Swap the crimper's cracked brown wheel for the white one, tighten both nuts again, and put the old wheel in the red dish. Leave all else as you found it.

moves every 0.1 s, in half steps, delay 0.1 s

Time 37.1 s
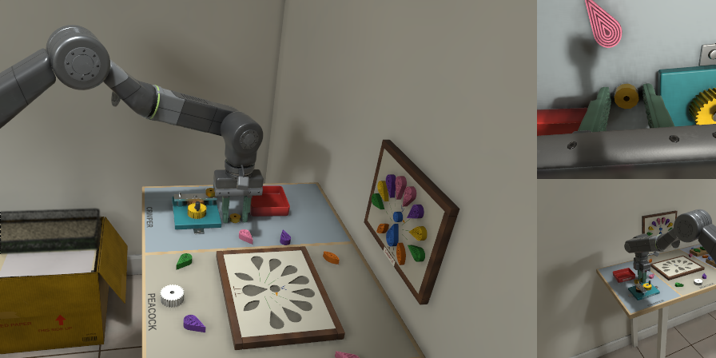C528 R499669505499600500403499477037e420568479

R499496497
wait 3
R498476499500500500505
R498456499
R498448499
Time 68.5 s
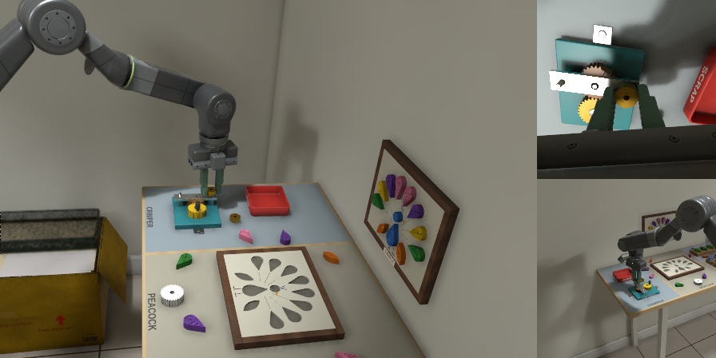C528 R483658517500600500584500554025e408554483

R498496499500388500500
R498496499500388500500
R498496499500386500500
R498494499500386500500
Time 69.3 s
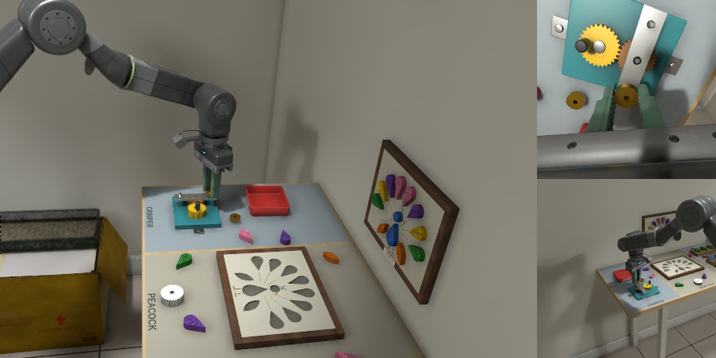C528 R483657517500600500432500573025e408554484

R499494497500386500500
R498492499500388500500
R498492499500388500500
R498492499500386500500
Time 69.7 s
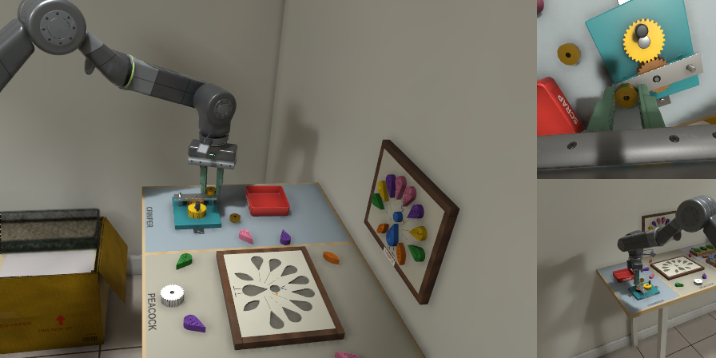C528 R483657517500600500400500496025e408554484

R498492499500386500500
R498492499500386500500
R497494497500386500500
R497498497500386500500
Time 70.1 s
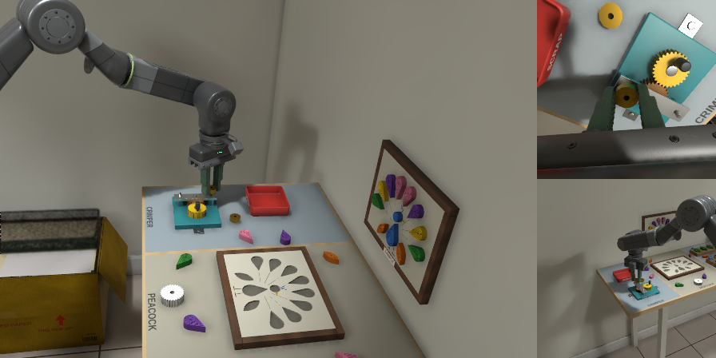C528 R483656517500600499440500420025e408554484

R499498497500396500500
R499498497500436500500
R499498497500478500500
hold
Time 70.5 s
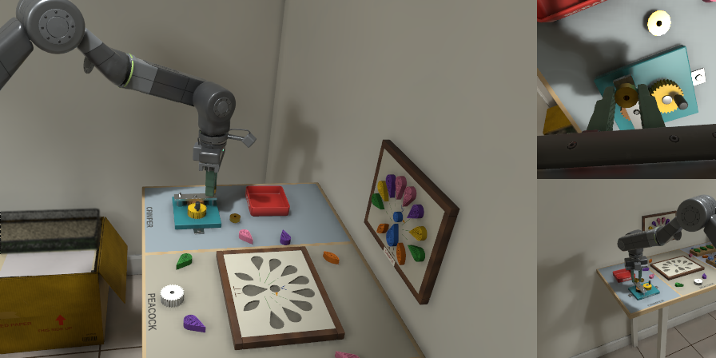C528 R483657517500600499496499400025e408554483

hold
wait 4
R499488497
R501478498
R510472501500498500500
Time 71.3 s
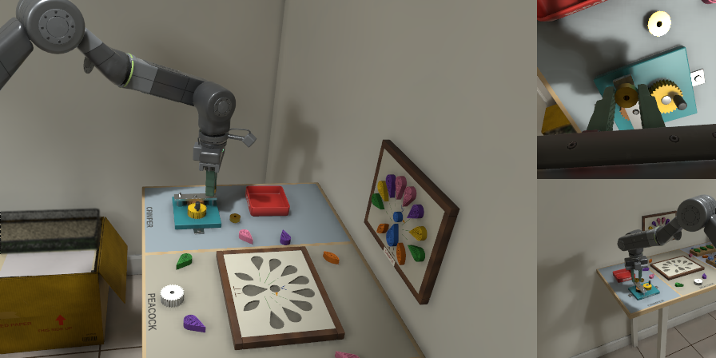C528 R483656517500600499497499400025e408553483

R524478504
R547494510500496500500
R564514515500492500500
R547542510500492500500
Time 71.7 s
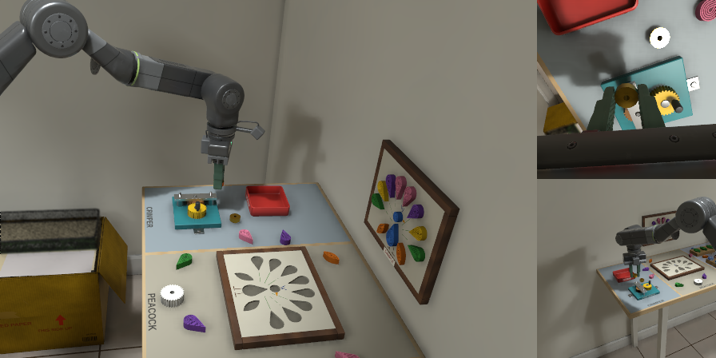C528 R489652518500600499499499400025e410557484

R520562503503492499500
R504556499503494499500
R499544497500494500500
R498528499
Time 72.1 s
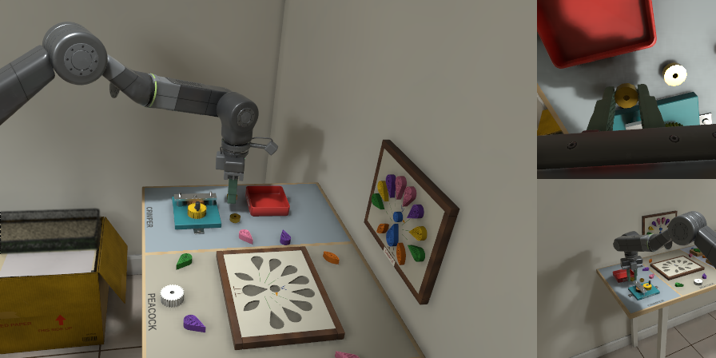C528 R496664520500600500504500400025e417569486

R498518499
R498506499
hold
hold
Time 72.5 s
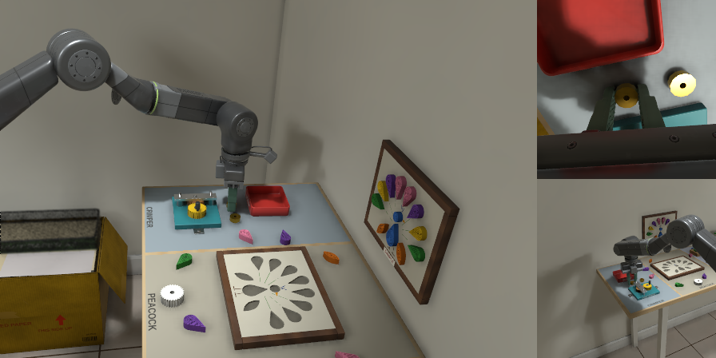C528 R496668520500600500506500400025e418571487

R497500497500500500512
hold
hold
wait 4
R498498499
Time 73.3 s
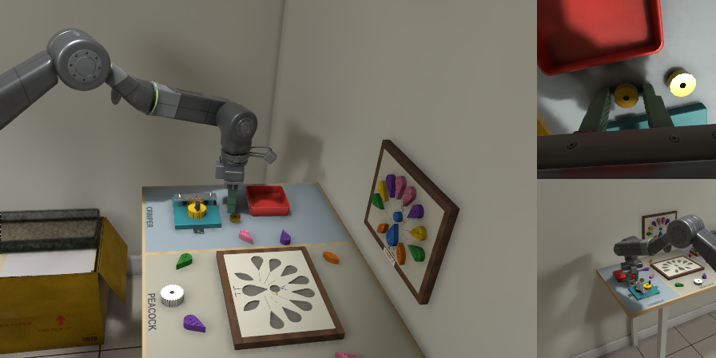C528 R496669520500600500506500400037e418571487

hold
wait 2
R499480497
R499460497
R499450497
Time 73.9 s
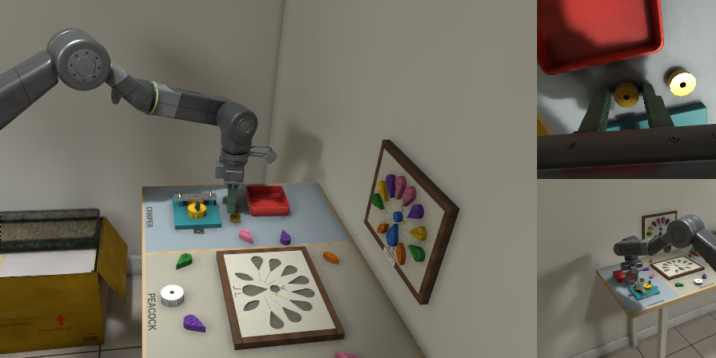C528 R496667520500600499506500400037e417571487

R496452499
R489452496501500496500
R479454495503498492500
R465466490504494480500
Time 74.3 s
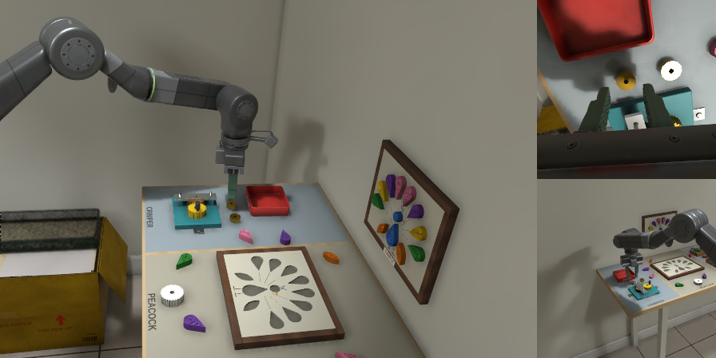C528 R495657519501600500506500400037e415564485

R454482487504492468500
R446490486506490462500
R446496486506490462500
R450498485506490464500
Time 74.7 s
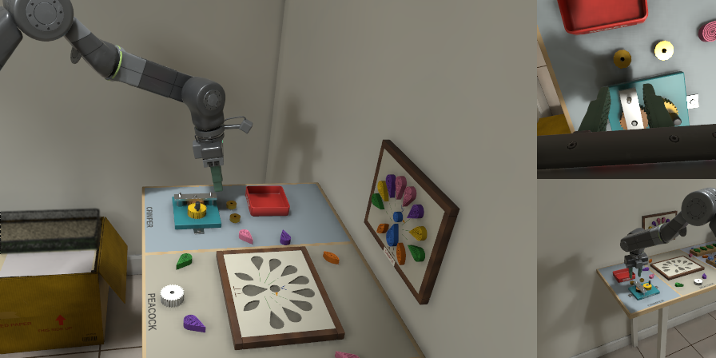C528 R486652517522597504512502401037e402546481

R458498488504490463500
R471500492504492470500
R484500497503494478500
R493498496502496482500
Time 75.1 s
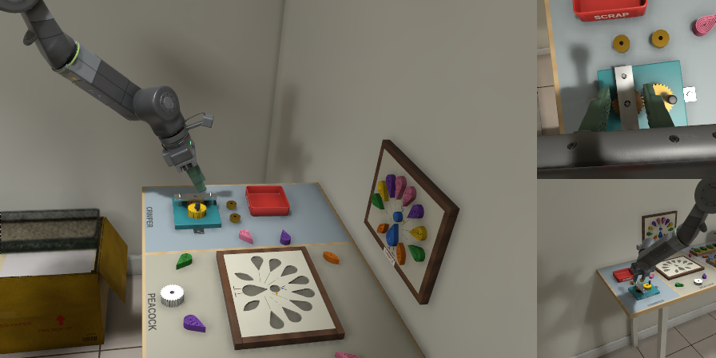C528 R477652515546588510519501402037e392536479

R491496495501496484500
R490498499502496488500
R494500500
hold
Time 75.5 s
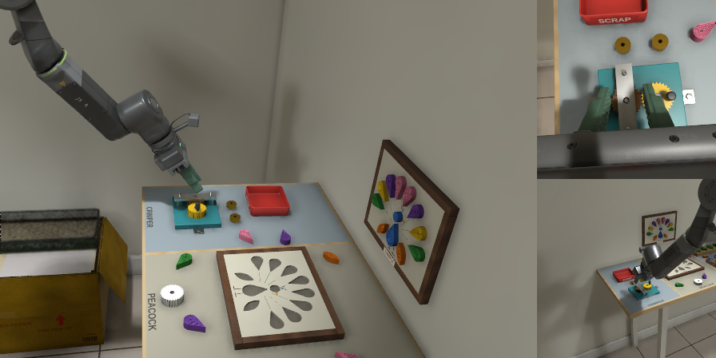C528 R475652515556582512523499403037e392535476

hold
hold
hold
R499516497
R501532498
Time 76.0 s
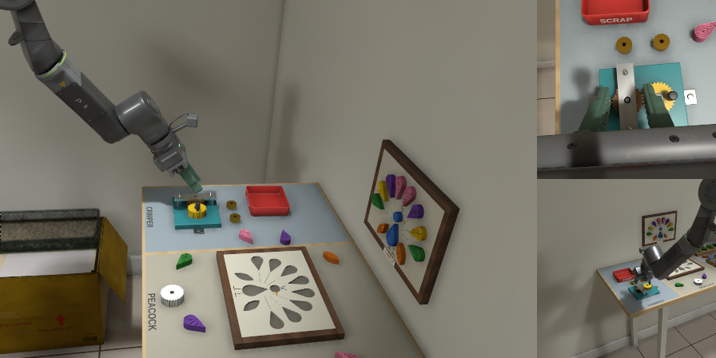C528 R475652515556582513523500403037e392535476

R500532500
R498522499
R496510499
hold
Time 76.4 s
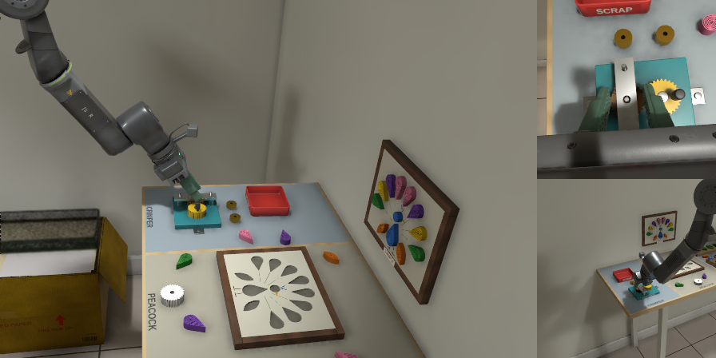C528 R475659515556582513523499403037e396539477

R499498497
R499498497502500501475
hold
hold
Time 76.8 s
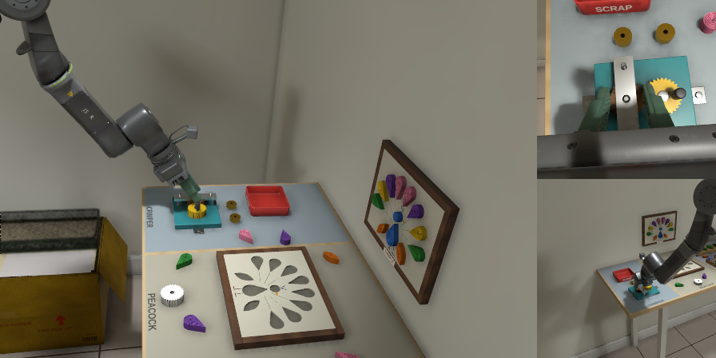C528 R475659515556582513523500403037e397539477

hold
hold
hold
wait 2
R498486499
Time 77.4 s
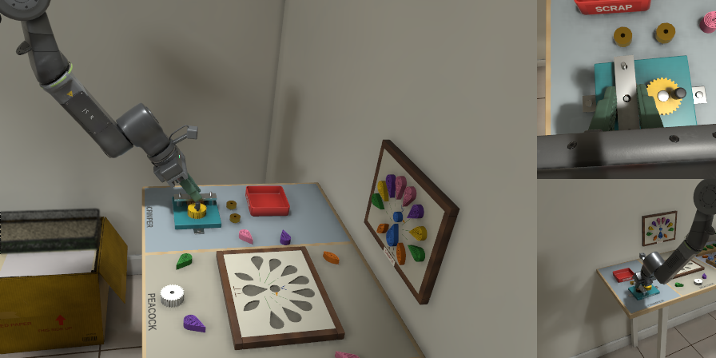C528 R475659515556582513523500403022e397539477

R498474499
R499468497
R499468497
R498468499498500499500
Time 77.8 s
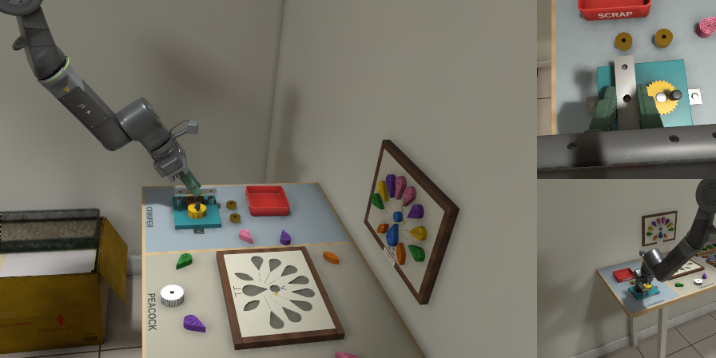C528 R475655515556582513523501403022e394536476

R502466507
R516472528
R530482554
R538492574
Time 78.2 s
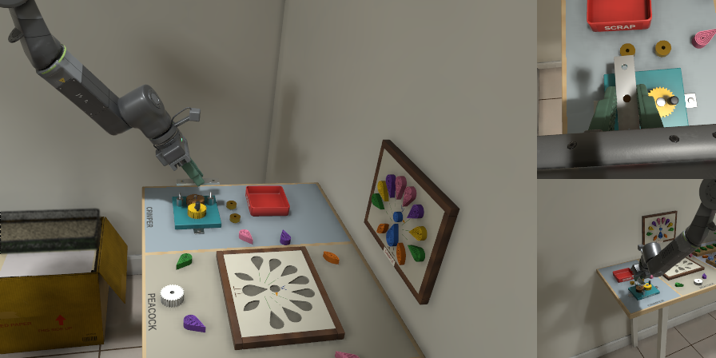C528 R477648518556582513523500403022e390535477

R542498582
R540514575
R532532561
R518554534
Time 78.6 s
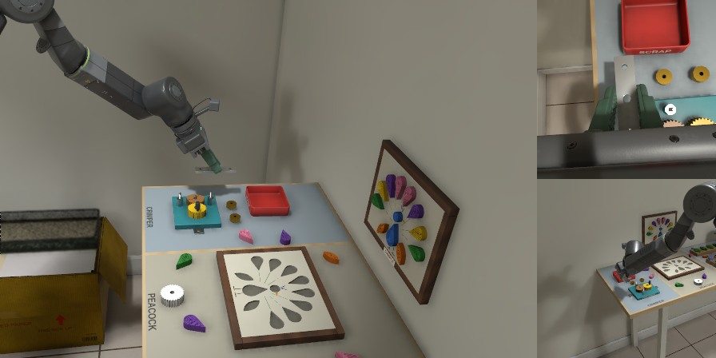C528 R486649535555582512523499403022e394544488

R503568509
R499560497
R499544497
R497528497
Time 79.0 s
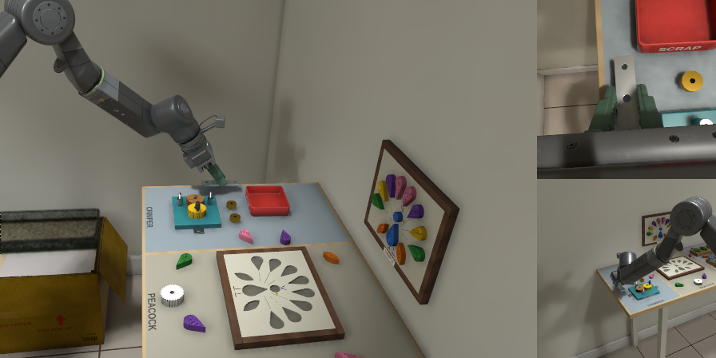C528 R489663539556582513523499403022e399554493

R497518497
R499508497
hold
hold
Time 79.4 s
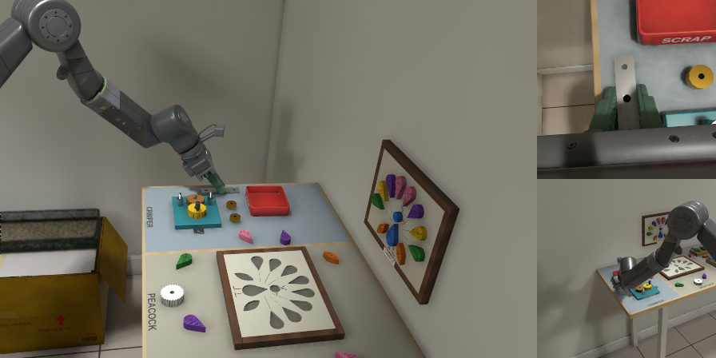C528 R488667539556582513523500403022e401557494

R499500497500500500513
hold
hold
hold
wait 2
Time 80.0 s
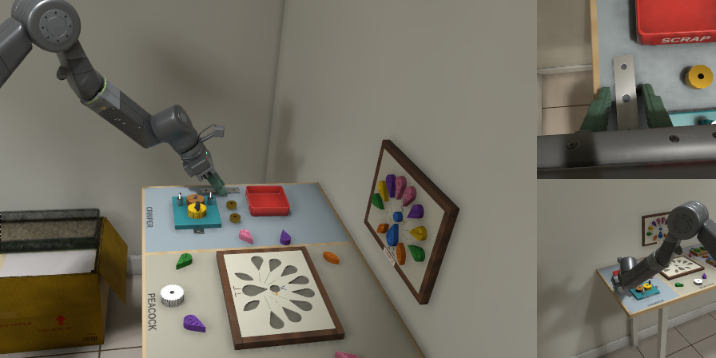C528 R489668539556582513523500403035e401557494

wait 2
R498482499500500500515
R498464499
R498452499
R499452497
R499450497
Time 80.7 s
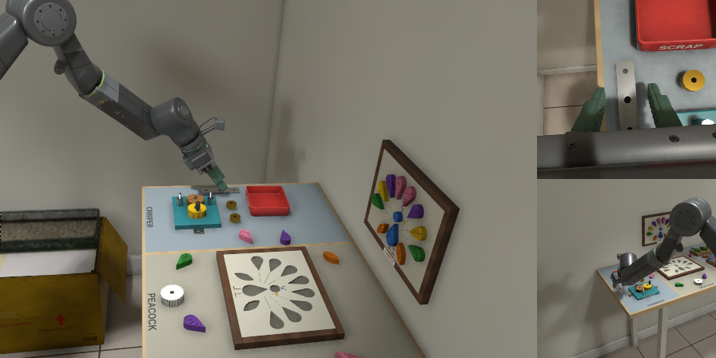C528 R489662539556582513523500403050e399553493

R495452496504502501500
R492456491517514506500
R491466484533530515500
R491478484551548525500
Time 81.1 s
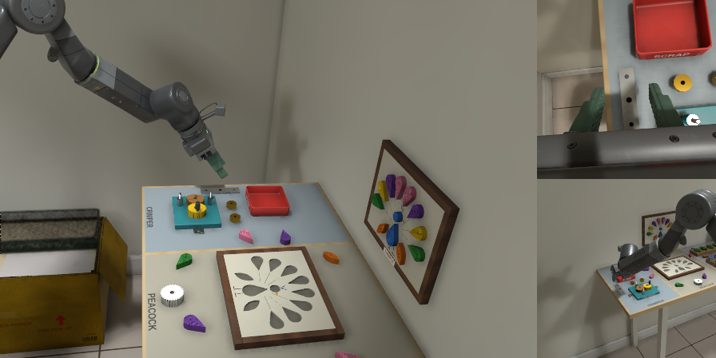C528 R488652538555582515518506402050e396547490

R492486487563566532500
R493492489561574533500
R491492489554578533500
R490494486549580531500
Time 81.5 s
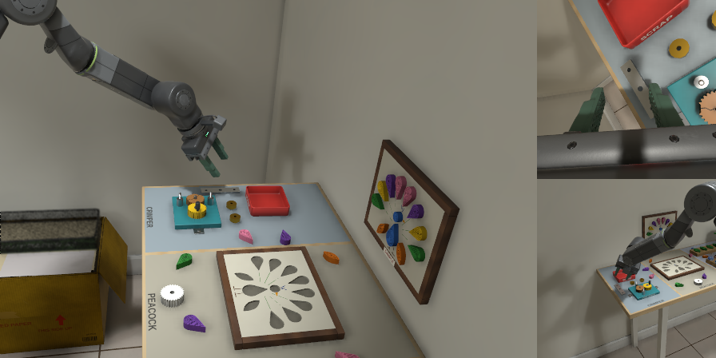C528 R486648536547584528469545417050e395542484

R491496484545580530500
R491498484543580529500
R489498484543580529500
R488496485544580527500
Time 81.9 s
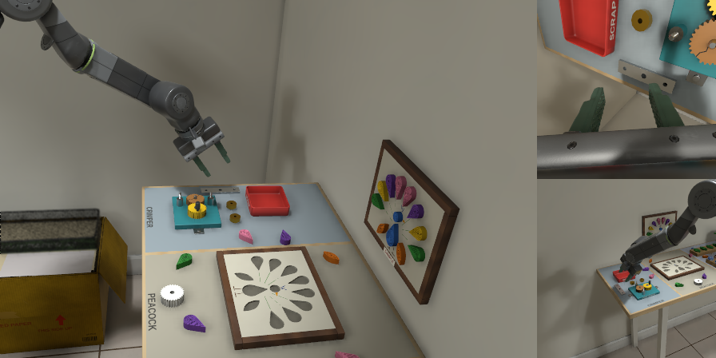C528 R485648533545584530420553471050e394540482

R491498484544582527500
R491500484543582529500
R491498484543580529500
R490496486545580530500
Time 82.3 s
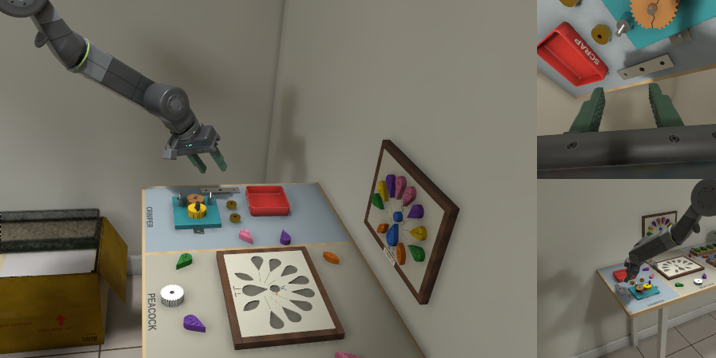C528 R483648530545584530414532541050e393538480

R490496486545582530500
R489498484543582529500
R489500484544580527500
R491498484544580527500
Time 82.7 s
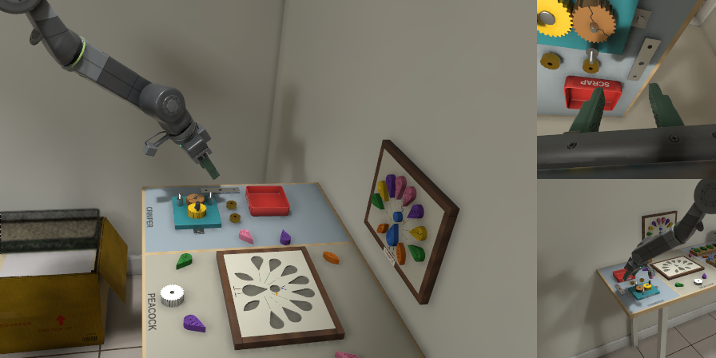C528 R481648527545584530454493588050e392537479

R491498484545582530500
R491498484545582530500
R489498484543580529500
R488498485543580529500
